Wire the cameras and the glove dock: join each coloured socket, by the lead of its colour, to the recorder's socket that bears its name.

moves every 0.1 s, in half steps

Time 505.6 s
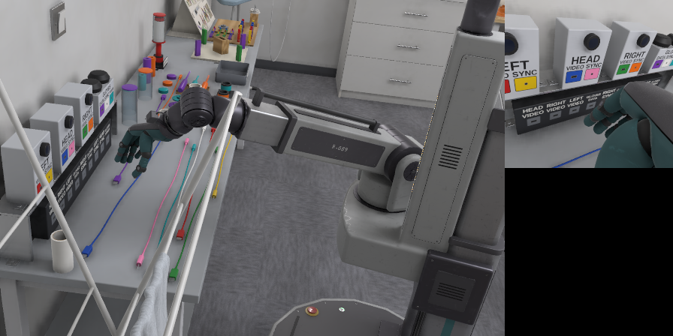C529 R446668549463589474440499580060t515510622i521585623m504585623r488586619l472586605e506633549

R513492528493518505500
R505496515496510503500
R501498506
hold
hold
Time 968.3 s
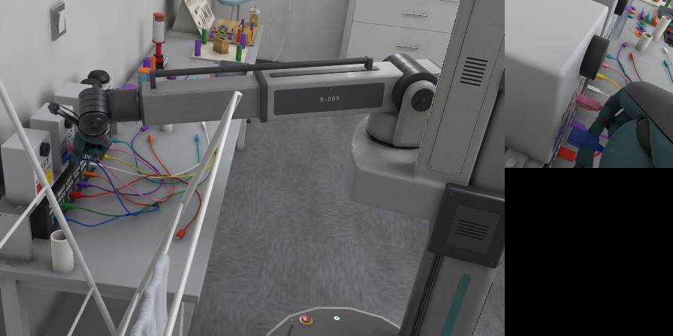C529 R410681568464593493514513598000t519534605i519559603m507532570r492528563l483531556e453630549

R502500502t502515491i503487492m500500499r500500499l501500500
Rt501510494i502491495
Ri502491495
Rt500510494l501500501
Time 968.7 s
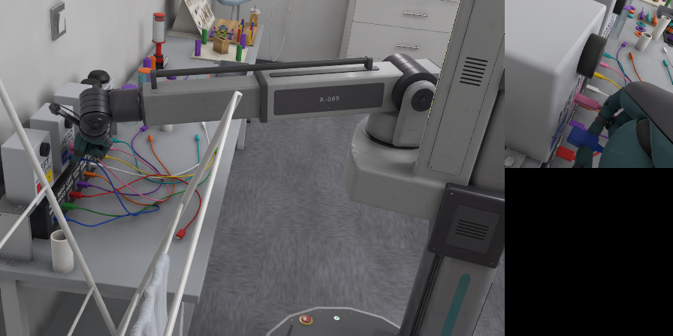C529 R411682568464593493514513598000t519534605i520559604m508532569r492528563l483531555e453630549

hold
hold
R500500502500498500500
R501502504500494500500
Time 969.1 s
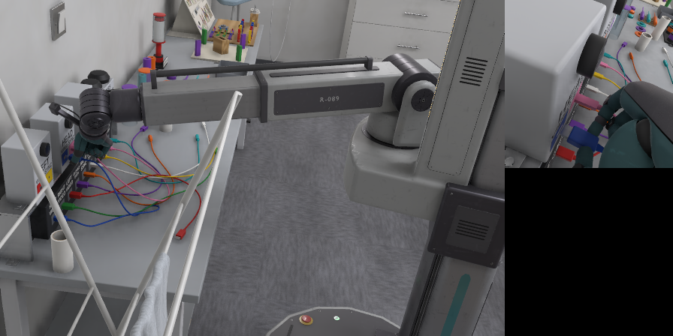C529 R411682568464593493514513598000t519534605i519559604m508532569r492528563l483531556e453630549

R501504504500492500500
R499502504498492500500
R498500502
R500500502
